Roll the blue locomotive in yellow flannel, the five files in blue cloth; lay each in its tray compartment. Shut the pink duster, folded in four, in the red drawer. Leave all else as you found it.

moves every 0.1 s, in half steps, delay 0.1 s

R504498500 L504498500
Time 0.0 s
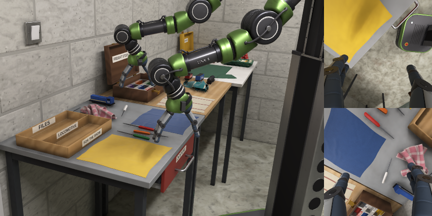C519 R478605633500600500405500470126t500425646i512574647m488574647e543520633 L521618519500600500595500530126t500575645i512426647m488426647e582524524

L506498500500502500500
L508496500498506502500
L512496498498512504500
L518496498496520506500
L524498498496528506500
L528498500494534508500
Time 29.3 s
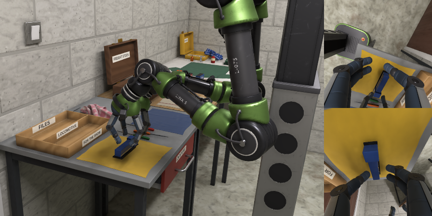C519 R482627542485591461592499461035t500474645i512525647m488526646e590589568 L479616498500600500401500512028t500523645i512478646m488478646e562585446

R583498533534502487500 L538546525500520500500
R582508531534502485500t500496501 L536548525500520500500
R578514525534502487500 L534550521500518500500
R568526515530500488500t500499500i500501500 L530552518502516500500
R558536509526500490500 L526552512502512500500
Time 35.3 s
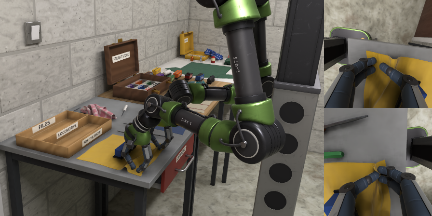C519 R506644551499600500592501460000t500495641i512507643m488507643e602586576 L488643507500600500406500533007t500512645i512488646m488488646e563582438

R494506504 L494506500t500497501i500504501m500504501
R494506504t500505498i500495499m500495499 L494506500t500497501i500504501m500504501
Ri500494499 Lt500496500i500504500m500504500
Lt500496500i500505500m500505500
R500506502 L500506500t500496500i500505500m500505500
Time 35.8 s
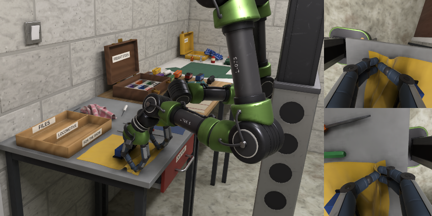C519 R505643551499600500592501460000t500495641i512507644m488507644e602586576 L487643507500600500406500533000t500507645i512494646m488494646e562583439

Rm500494498 Lt500496500m500505500
R500506502t500506497i500494498 Lt500501500i500505500m500505500
Lt500493497i500505498m500505498
Lt500487494i500510496m500510495
Lt500482492i500512494m500512494
Lt500483492m500512494
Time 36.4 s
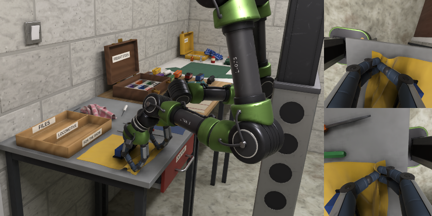C519 R505643551499600500592501460000t500495642i512507644m488506644e602587576 L487643507500600501406500533000t500506646i512497647m488497647e562583439

hold
Lt500485492
hold
R500502502 L500502498
R500498502 L500500498
R500494502 L500494498
R500488500 L502490498
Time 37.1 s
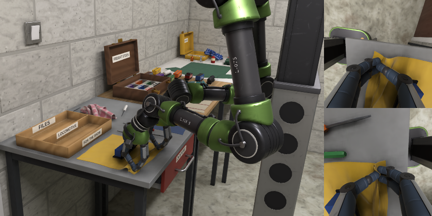C519 R505643551499600500592501460000t500495642i512507644m488506644e602587576 L486643507500600500406500533000t500504645i512498646m488497647e562583439

R502486500 L502488500
R502488500 L502488500
hold
R500498500
hold
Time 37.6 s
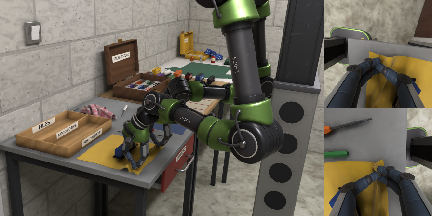C519 R505641551499600500592501460000t500495642i512507644m488506644e602586576 L487640507500600500406500533000t500503644i512498646m488498646e562583438

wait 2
Lt500499500i500500499m500500499
Lt500500501
Lt500501500i500499500m500499500
hold
Li500501500
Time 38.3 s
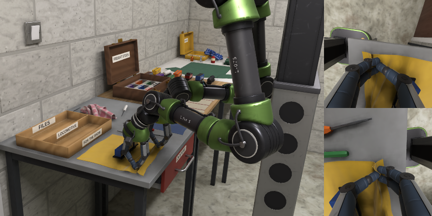C519 R505641551499600500592501460000t500495642i512507644m488506644e602586576 L487640507500600500406500533000t500505645i512496647m488496647e562583438

Lt500498499i500502499m500502499
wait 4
Lt500502500i500498500m500498500
L500498500498502498500t500512501i500488501m500488501
Lt500520501i500482501m500479501
L502498500498500496500t500521500i500480500m500480500
Lt500514500i500485500
L502498500500500496500
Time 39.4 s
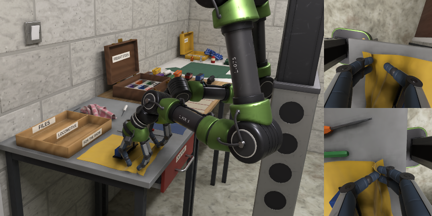C519 R505641551499600500592501460000t500495642i512507644m488506644e602586576 L487640507502600499406502533029t500524646i512479647m488478647e562583439

Li500496500m500497500
L500498502498500496500
hold
hold
hold
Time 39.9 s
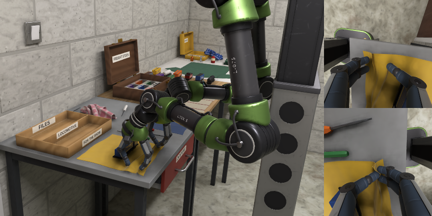C519 R505641551499600500592501460000t500495642i512507644m488506644e602586576 L487640507504600498406505533038t500528646i512473647m488474647e561584441

L502498500500502498500
hold
hold
hold
L502504500
L502508498
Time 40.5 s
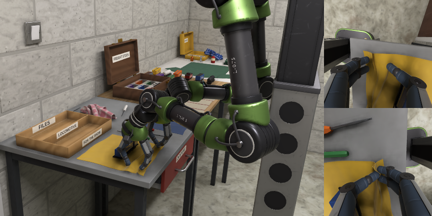C519 R505641551499600500592501460000t500495642i512507644m488506644e602586576 L487640507505600498406505534038t500528646i512473647m488474647e561584441

L504510498
L502510498
hold
L502504498
hold
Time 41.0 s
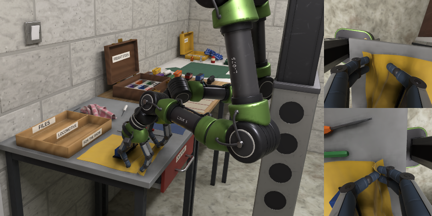C519 R505641551499600500592501460000t500495642i512507644m488506644e602586576 L487642507505600498406505534038t500528646i512473647m488474647e561584441

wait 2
L502500500
L502504500
L502506500
L500506500
L502508500
